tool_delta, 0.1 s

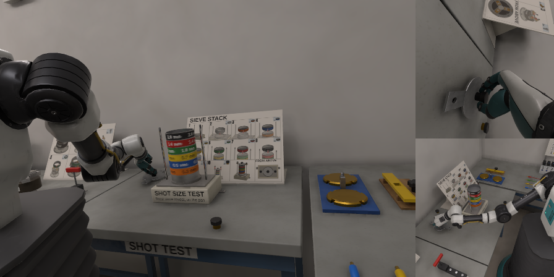R -297 329 1210, 49 77 41, -64 0 77, 22, tips 15 27 124, 24 62 125, 5 66 125, -10 40 60, -21 39 55. Base. Camera 367, -2 17 99, 99 11 0

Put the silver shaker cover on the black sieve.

R496500495499500499485t503529489i497487495m500485494r500500499l500500499 B500500500
